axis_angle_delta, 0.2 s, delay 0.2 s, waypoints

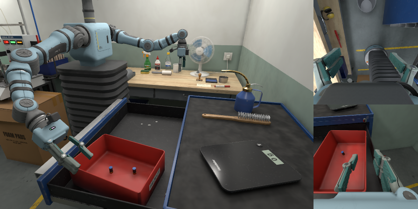R 368 -698 970, 83 -15 -54, -17 -98 0, 44. L 552 212 1034, 0 0 -100, 0 -100 0, 120. Camera 689 -1040 1339, -22 88 -42, 97 24 -1

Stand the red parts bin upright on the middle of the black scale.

right position: -1.2 0.1 -1.8; rotation: 0.86 -0.41 0.29 0.4; gripper: 1.8
left position: 0.0 0.0 0.0
